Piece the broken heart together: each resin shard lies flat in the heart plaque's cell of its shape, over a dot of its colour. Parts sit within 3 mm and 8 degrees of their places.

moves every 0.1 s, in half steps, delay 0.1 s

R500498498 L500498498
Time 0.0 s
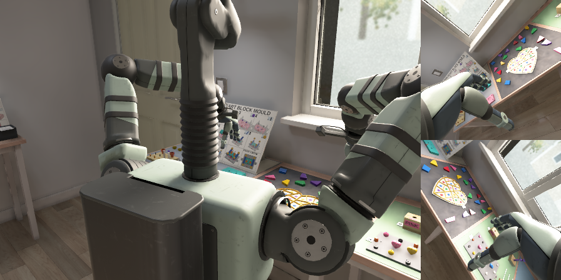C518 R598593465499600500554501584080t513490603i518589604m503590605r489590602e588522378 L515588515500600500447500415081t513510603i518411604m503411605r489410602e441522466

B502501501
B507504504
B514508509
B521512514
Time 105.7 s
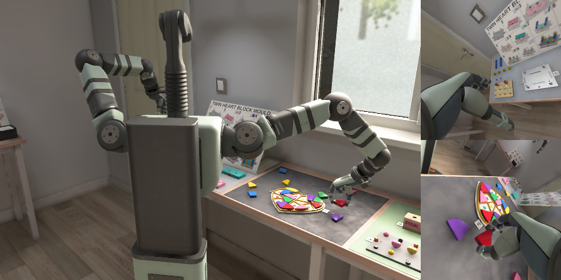C518 R615651530500600499423501564034t512515604i520563606m505562605r492534550e594550506 L442588621500600500485499401081t513510603i518411604m503411605r489410602e393522547

R416490546500528500500t501507499i499495499r500501499
R412498547500530500500
R413498549502530500500
R413498549502530502500
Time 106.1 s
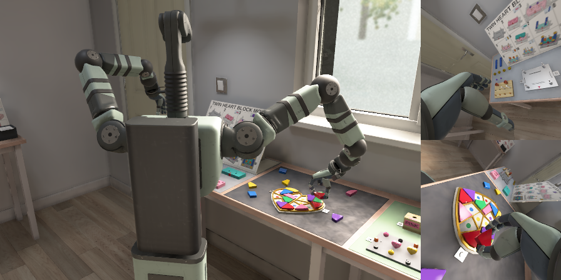C518 R598650540501600499439501579034t512515604i520563606m505562605r492534549e587540514 L442588621500600500485500401081t513510603i518411604m503411605r489410602e393522547

R413498549500530502500m501498499r500501499
R413500549500530500500
R414504547500530500500
R424512543500528500500
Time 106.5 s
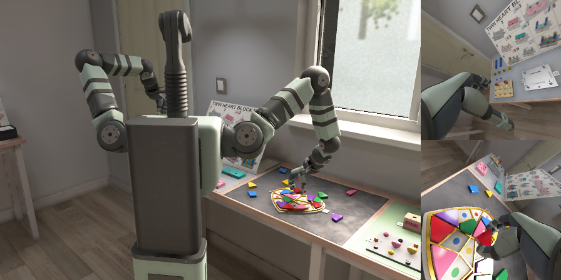C518 R579650550500600499458501591035t512515604i520563606m505562605r492535548e581536520 L442587621500600500485500401081t513510603i518411604m503411605r489410602e393522547

R435518537500522500500
R454520526502516500500e502518522
R470518515502512500500e507518515
R485510507
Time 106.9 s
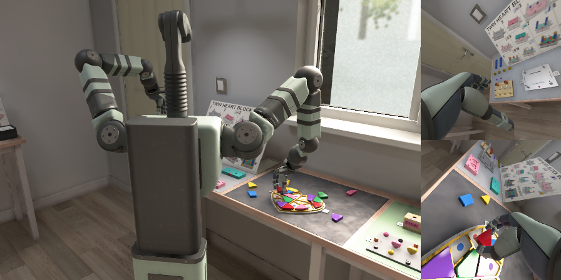C518 R567654557500600499472501596035t512515604i520563606m505562605r492535548e581539525 L442588621500600500485499401081t513510603i518411604m503411605r489410602e393522547

hold
hold
hold
R500502498498500502500
R500508498497500505500
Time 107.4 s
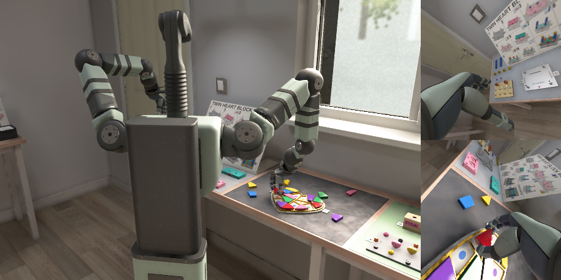C518 R566655558500600499473501596035t512515604i520563606m505562605r492535548e581540526 L442588621500600500485500401081t513510603i518411604m503411605r489410602e393522547

R500510498499500504500
R502510498
R500508498
R498506498
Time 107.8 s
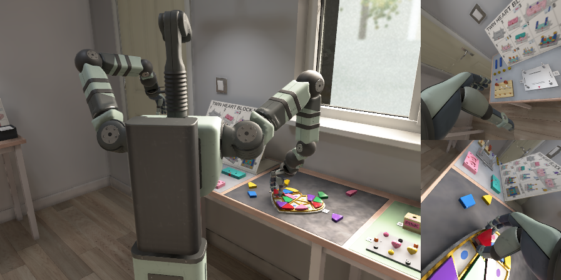C518 R566657558498600498474501596035t512515604i520563606m505562605r492535548e582542526 L442588621500600500485500401081t513510603i518411604m503411605r489410602e393522547

R498504498
hold
hold
Rt501505499i499496499m500499500
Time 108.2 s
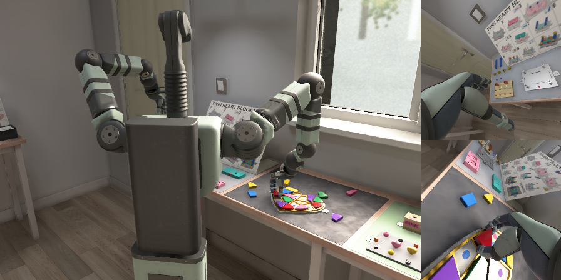C518 R566658558498600498474501596035t512515604i520563606m505562605r492535548e583543527 L442588621500600500485500401081t513510603i518411604m503411605r489410602e393522547

Rt500502500i500499500
Rt500499500i500501500m500501500
hold
Rt500499500i500501500m500502500
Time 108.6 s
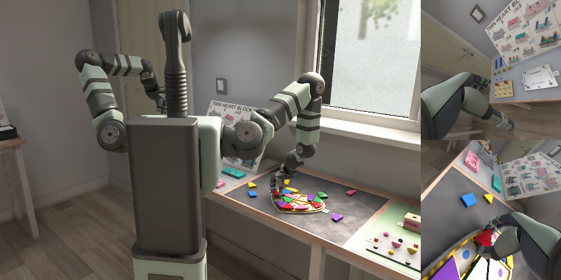C518 R566658558498600498474501596037t512514604i521564606m505563605r492535548e583543527 L442588621500600500485500401081t513510603i518411604m503411605r489410602e393522547

Rt500499500i500501500
Rt500497500i500503500m500504500
Rt500496500i499505500m500505500
Rt500497500m500505500
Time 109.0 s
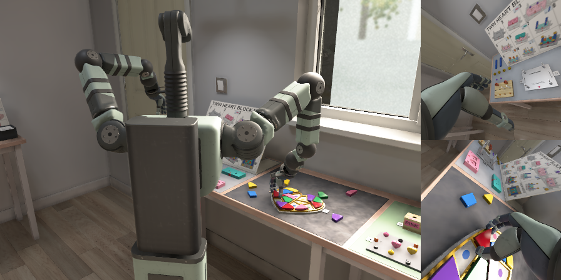C518 R566658558498600498474501596041t512512604i521566606m505565605r492535548e583543527 L442588621500600500485500401081t513510603i518411604m503411605r489410602e393522547

Ri500502500m500502500
R500496498
R500482498r500499502
R498468498r500499504
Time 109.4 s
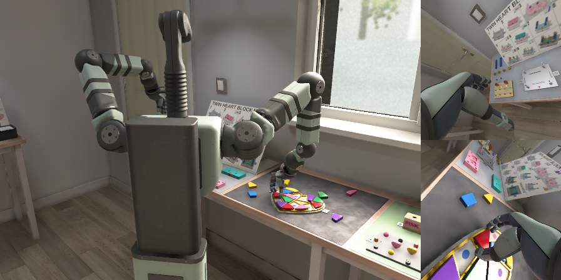C518 R566658558498600498474501596046t512510604i520569606m505569605r492535548e583543527 L442588621500600500485500401081t513510603i518411604m503411605r489410602e393522547

R498476498r500499505
R500490498r500499505
R500498498i499499500
Rr500500502
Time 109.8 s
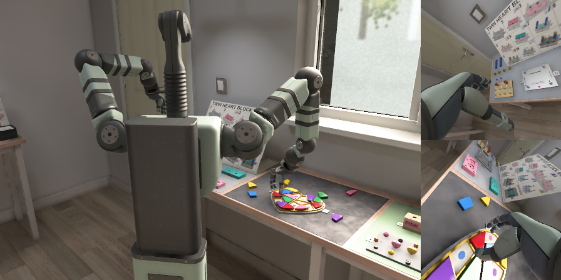C518 R566654558498600498474501596046t512510604i520569606m505569605r492534554e580539525 L442588621500600500485500401081t513510603i518411604m503411605r489410602e393522547

R500496500500502500500t500498500i500501500m500502500r500500501
R502484512500508500500t500495500i500505500m500505500r500500501
R507472529500514500500t500492500i500509500m500509500
R515478552500524498500
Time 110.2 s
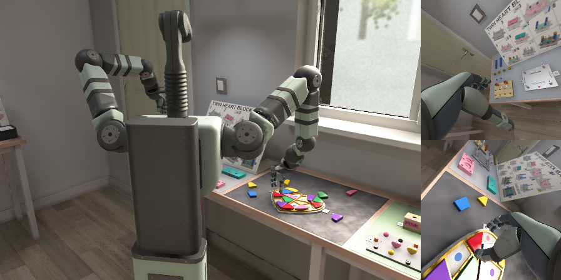C518 R567651561497600498479501598054t512506604i520573606m505573605r492534555e578536526 L442587621500600500485500401081t513510603i518411604m503411605r489410602e393522547

R522490571500532498500
R526498585500540500500
R528498595500544500500
R528498599502546498500
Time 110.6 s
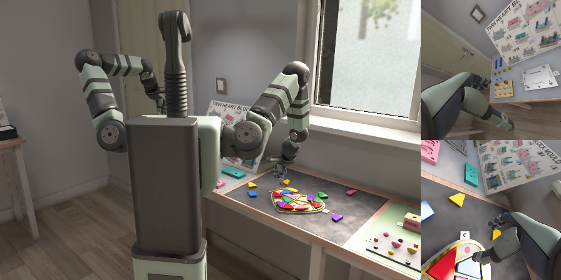C518 R572650579498600498506502600063t512502604i520577606m505577605r492534555e569535536 L442588621500600500485500401081t513510603i518411604m503411605r489410602e393522547

R526496599502546498500
R526496599502546498500
R528498599500546498500
R530508598500548500500
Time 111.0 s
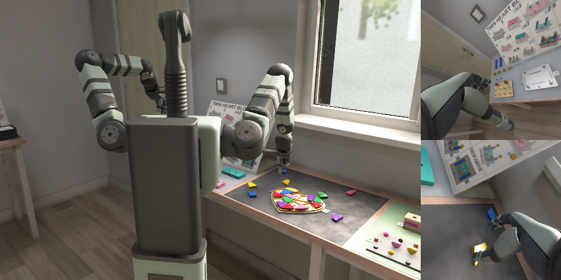C518 R578650601499600499539501592063t512502604i520577606m505578605r492534555e558539547 L441588621500600500485500401081t513510603i518411604m503411605r489410602e393522547

R530518598502546500500
R526524587502540498500
R520522574500534498500
R515518554500526498500
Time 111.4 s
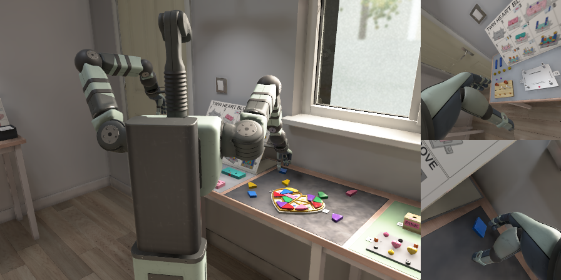C518 R583655618500600499562501578063t512502604i520577606m505578605r492534555e553548555 L442588621500600500485500401081t513510603i518411604m503411605r489410602e393522546

R509516533502518500500
R505510515
R503502504500502500500
hold
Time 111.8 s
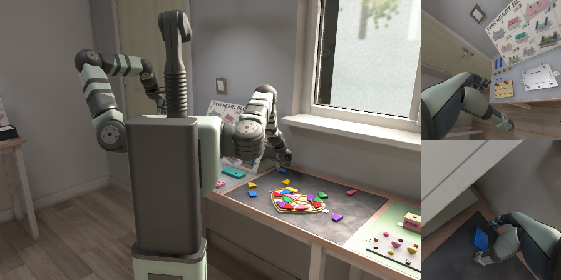C518 R585658625500600499571501571063t512502604i520577606m505578605r492534555e551558560 L442588621500600500485500401081t513510603i518411604m503411605r489410602e393522546

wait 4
R502498498
hold
hold
hold
R499510496t500504500i500498500m500496500
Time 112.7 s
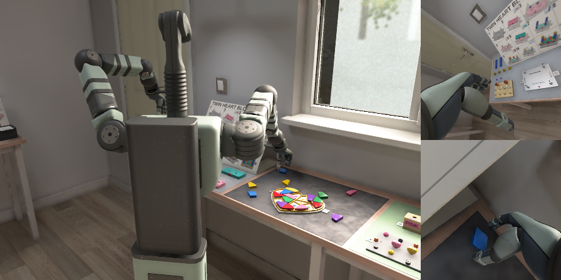C518 R586658625500600499571501571063t512502604i520577606m505578605r492534555e551558560 L441588621500600500485500401081t513510603i518411604m503411605r489410602e393522546

R499520496t500508500i500494500m500493500
R500522498t500511500i500491500m500490500
R500518498t500512500i500489500m500489500
Rt500511500i500489500m500488500
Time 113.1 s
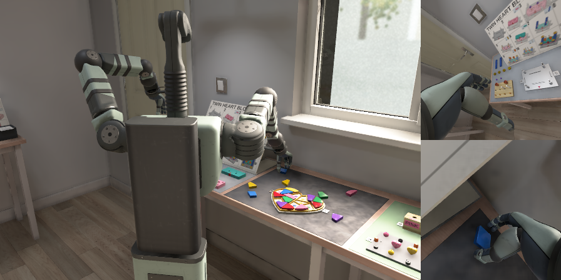C518 R586661625500600499571501571051t512508604i520572606m505571605r492534555e551560561 L441588621500600500485500401081t513510603i518411604m503411605r489410602e393522546

Rt500510500i500489500m500488500
Rt500506500i500492500m500496500
Rt500502499i500500499m500500499r500500499
Rt501505499i500501499m500499499r500500497
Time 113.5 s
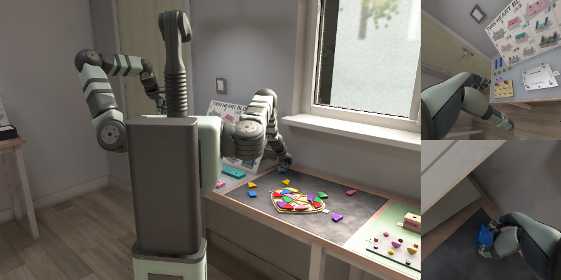C518 R586662625500600499571501571031t512517605i520560606m505561606r492534555e551561561 L441588621500600500485500401081t513510603i518411604m503411605r489410602e393522546

R500496498
R500482498t501507499i500496500m500494499
R499466496500498500500t500506499r500500498
R497458484502488498500r500500498
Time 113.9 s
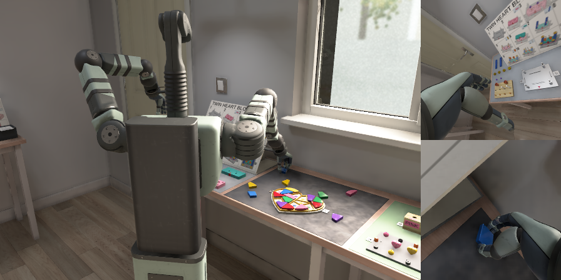C518 R586660625500600499570501571031t513518604i520561605m505562605r492534552e551558560 L442588621500600500485499401081t513510603i518411604m503411605r489410602e393522546

R497458470502474498500t499507499r500500498
R498458450502458498500m500496499r500500498
R497462434504444499500r500501498
R495476420506432499500
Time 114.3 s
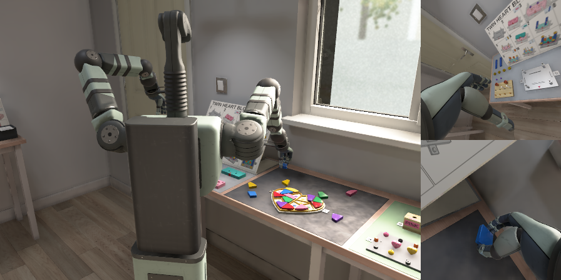C518 R585651617501600501552499585030t512518604i520560605m505561605r492534550e556546553 L441588621500600500485499401081t513510603i518411604m503411605r489410602e393522546

R494492412506422499500
R493500410506420499500
R495500410506420501500
R495500410504418501500
